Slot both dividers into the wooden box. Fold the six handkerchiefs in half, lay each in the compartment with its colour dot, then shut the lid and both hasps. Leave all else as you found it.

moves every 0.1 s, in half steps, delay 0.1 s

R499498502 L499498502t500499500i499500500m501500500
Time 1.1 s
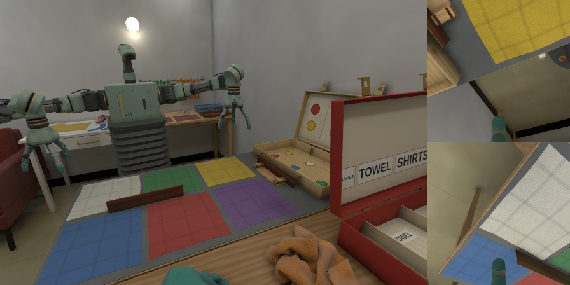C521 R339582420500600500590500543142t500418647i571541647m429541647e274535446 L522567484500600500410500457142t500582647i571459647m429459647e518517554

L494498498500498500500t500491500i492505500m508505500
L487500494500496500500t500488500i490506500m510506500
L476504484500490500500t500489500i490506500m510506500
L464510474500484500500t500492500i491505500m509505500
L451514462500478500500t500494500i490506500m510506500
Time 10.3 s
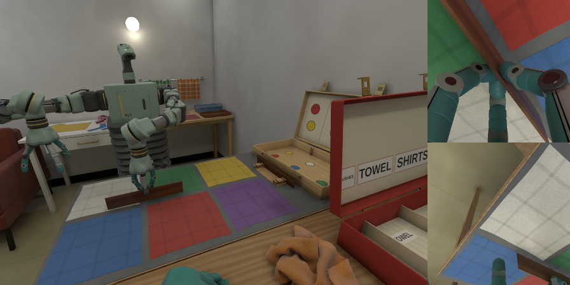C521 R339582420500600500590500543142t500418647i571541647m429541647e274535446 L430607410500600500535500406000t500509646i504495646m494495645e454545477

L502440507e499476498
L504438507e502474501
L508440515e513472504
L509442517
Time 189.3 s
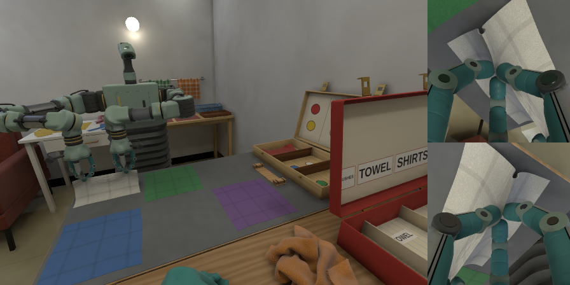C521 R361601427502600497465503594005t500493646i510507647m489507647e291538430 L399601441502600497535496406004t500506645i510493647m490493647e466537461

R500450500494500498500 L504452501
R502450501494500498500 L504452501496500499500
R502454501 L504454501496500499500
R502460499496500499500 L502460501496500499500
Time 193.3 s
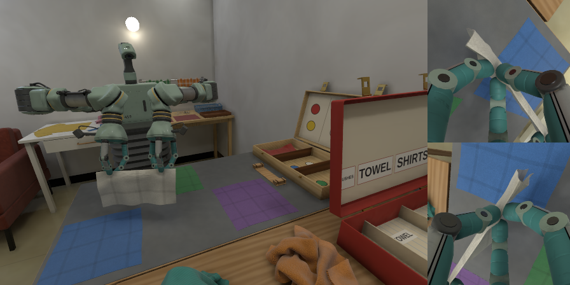C521 R416574386499590456498544590005t500493646i510507647m489508647e345521420 L456574387499590456502456410005t500506645i511493647m489492647e491524475

R555490465488510498500 L556490452488508498500
R552490466488508498500 L555490452490508499500
R550492467490508499500 L550490455490510499500
R542492471490508499500e561502519 L543492461490508499500
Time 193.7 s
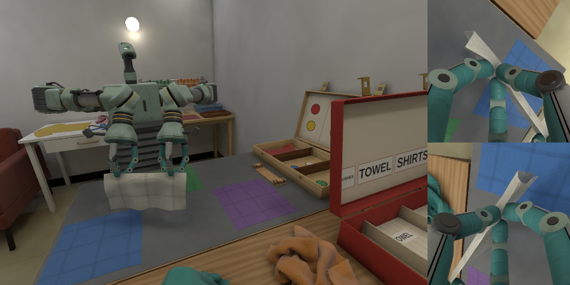C521 R426573379497587450504550587005t500493646i510507647m489508647e359521423 L467573377497587451496450413005t500506645i511493647m489492647e489526473

R532494478e549498517 L532492470492506498500
R521494486494504498500e538494514 L523494480494504498500
R511494493
hold
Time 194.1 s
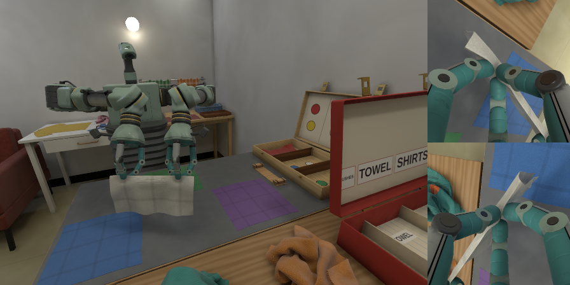C521 R431572375495585448507553585005t500493646i510507647m489508647e366520425 L472573372496585448493447415005t500506645i511493647m489492647e488528472

L499496502
hold
R497498503
hold
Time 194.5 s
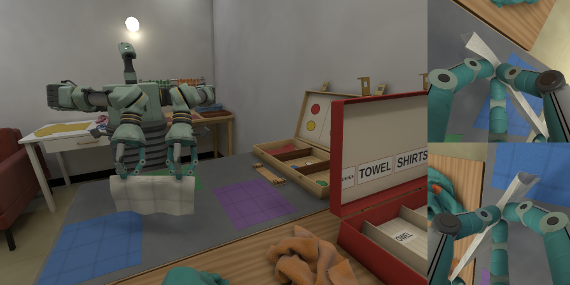C521 R432572375496585447507553585005t500493646i510507647m489508647e366520425 L472572372496585447493447415005t500506645i511493647m489492647e488528472

hold
hold
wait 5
B500503500
B500511500
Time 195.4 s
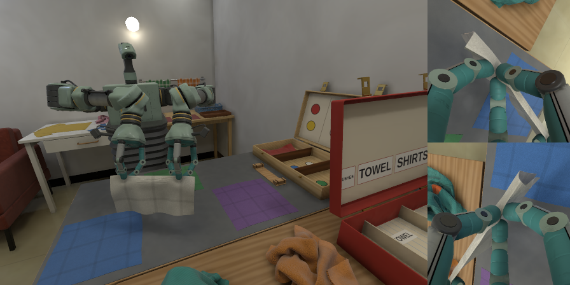C521 R432572375496585447507553585005t500493646i510507647m489508647e366520425 L472572372496585447493447415005t500506645i511493647m489492647e488528472

B500523500
B499534500
B499544500
B499553500
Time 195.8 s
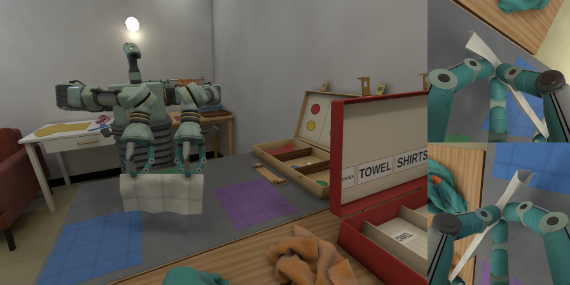C521 R440572378496585448507553585005t500493646i510507647m489508647e373520428 L481572375496585448493447415005t500506645i511493647m489492647e495528475

B499560500
B498564500
B498567500
B499569500
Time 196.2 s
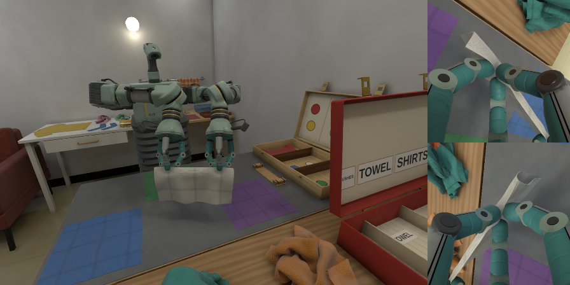C521 R467572389496585447507553585005t500493646i510507647m489508647e401520439 L507573386496585447493447415005t500506645i511493647m489492647e523528486

B499568500
B499565500
B499560501
B499554501
